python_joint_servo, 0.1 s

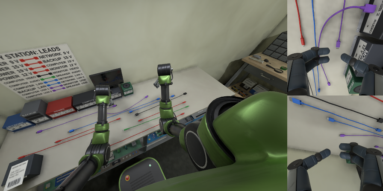R joints 16 24 118 -21 -103 -134, 583 -381 1045, 27 12 -95, -38 92 1, 19, tips 0 -19 130, 12 17 131, -12 17 131. L joints -21 27 93 -13 -80 -159, 648 24 947, 4 -5 -100, 100 2 4, 25, tips 0 22 130, 12 -20 131, -12 -20 131. Torso joints 600. Base. Head -24 50. Camera 105 -33 1601, 58 -26 -77, -41 -91 0
right.servo_j([0.284, 0.420, 2.054, -0.373, -1.790, -2.347])
right.gripper.move(0.019)
right.move_thumb(0.000, -0.019, 0.130)
right.move_index(0.012, 0.017, 0.131)
right.move_middle(-0.012, 0.017, 0.131)
left.servo_j([-0.367, 0.479, 1.628, -0.227, -1.396, -2.779])
left.gripper.move(0.025)
left.move_thumb(0.000, 0.022, 0.130)
left.move_index(0.012, -0.020, 0.131)
left.move_middle(-0.012, -0.020, 0.131)
torso.move(0.600)
base.move(0.000, 0.000, 0.000)
head.move(-0.420, 0.874)

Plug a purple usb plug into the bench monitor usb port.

right.servo_j([0.283, 0.420, 2.054, -0.374, -1.790, -2.347])
right.move_index(0.012, 0.018, 0.131)
left.servo_j([-0.363, 0.478, 1.538, -0.220, -1.305, -2.775])
left.move_index(0.012, -0.021, 0.131)
left.move_middle(-0.012, -0.021, 0.131)
